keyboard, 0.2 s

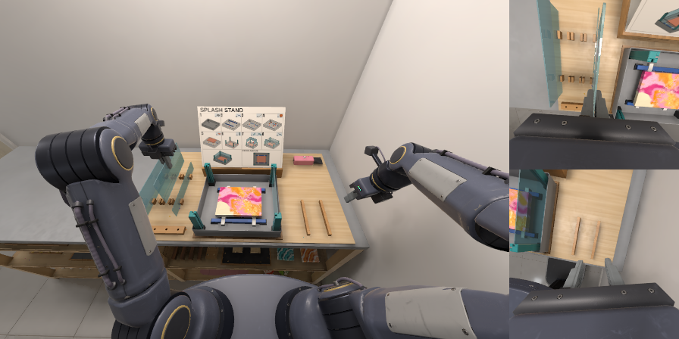R 329 470 313, -6 97 25, 97 0 26, 40. L -355 499 487, 0 100 0, 100 0 -2, 2. Base. Head 0 47. Camera 731, 0 73 68, 100 0 0

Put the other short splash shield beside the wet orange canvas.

L> d37 r22 s16 x2
